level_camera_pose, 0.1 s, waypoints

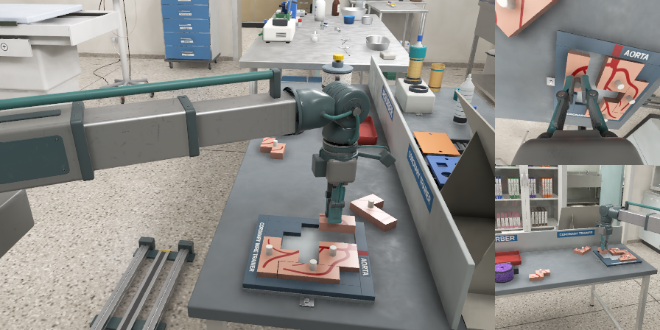R 169 474 742, 0 100 0, 8 0 -100, 12. Base. Camera 537, 0 44 90, 100 1 0
R542618435500600500508500400012 B500500500

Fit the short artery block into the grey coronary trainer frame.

R542620435500600500508500400000
